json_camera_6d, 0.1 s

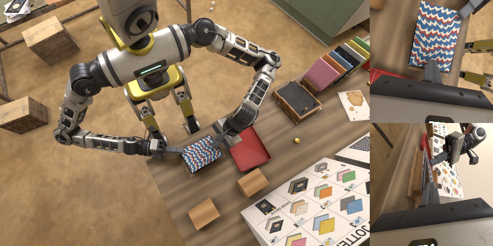R -18 118 767, 100 9 0, 4 -44 -90, 0. L 125 93 769, -36 57 74, -49 -79 37, 0. Base. Camera 806, -8 -37 -92
{"right": {"position": [-0.018, 0.118, 0.767], "rotation": [0.084, -0.895, 0.437, 0.036, -0.436, -0.899], "gripper": 0.000}, "left": {"position": [0.125, 0.093, 0.769], "rotation": [-0.793, 0.232, -0.563, -0.491, -0.790, 0.367], "gripper": 0.000}, "base": [0.000, 0.000, 0.000]}

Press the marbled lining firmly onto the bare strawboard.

{"right": {"position": [-0.018, 0.118, 0.767], "rotation": [0.084, -0.896, 0.436, 0.035, -0.434, -0.900], "gripper": 0.014}, "left": {"position": [0.125, 0.093, 0.769], "rotation": [-0.794, 0.233, -0.562, -0.491, -0.790, 0.366], "gripper": 0.000}, "base": [0.000, 0.000, 0.000]}
